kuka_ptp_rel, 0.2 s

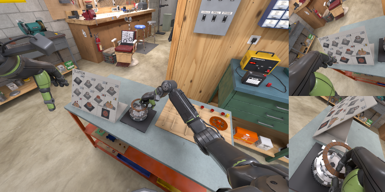R joints 39 20 -21 82 55 -82 -22, 553 -134 127, -11 12 -99, 69 72 1, 7, tips 18 31 107, 18 61 109, 7 45 62, -10 43 56, -22 41 51. L joints 103 53 -66 122 81 -101 65, 425 194 426, 0 0 -100, -100 0 0, 96, tips 15 12 123, 21 -106 124, 4 -106 125, -13 -107 122, -28 -104 102. Torso joints 462. Base. Camera 105 -18 658, 72 -17 -67, -22 -97 0

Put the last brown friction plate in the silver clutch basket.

R: PTP_REL {A1 0.81, A2 -0.93, A3 -0.73, A4 -3.32, A5 1.31, A6 0.75, A7 -4.25}
R: GRIP(0.0)
L: PTP_REL {A1 0.03, A2 0.03, A3 0.03, A4 0.08, A5 0.04, A6 -0.03, A7 0.05}
